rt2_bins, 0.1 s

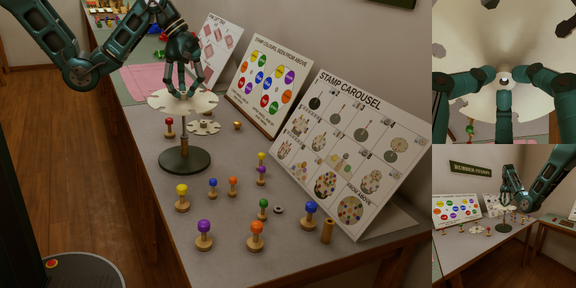R 499 41 1087, 0 0 -100, -94 35 0, 20, tips 0 -19 152, 16 9 152, -15 9 151. Base. Camera 560 -897 1451, 3 87 -49, 100 -2 2

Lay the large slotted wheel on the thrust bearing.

0 128 128 119 128 128 128 246 128 128 128 128 128 128 128 128 128 128 128 128
